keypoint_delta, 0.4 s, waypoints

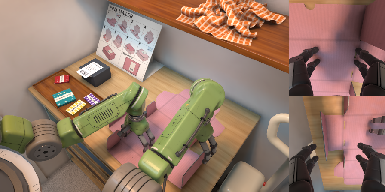R 163 663 410, 0 100 -1, -73 0 68, 107, tips 18 -61 147, 18 62 147, -18 62 147, -18 -61 147. L -29 763 504, 2 100 0, -73 1 69, 95, tips 19 56 147, 18 -56 146, -18 -55 147, -18 57 146. Base. Camera 1580, 0 71 70, 100 0 0

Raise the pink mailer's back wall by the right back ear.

R525508555485498513521502481t500510500i500483500m500484500r500511500 L499511500500499497493502502t500499500i500500500m500499500r500499501 B500500500
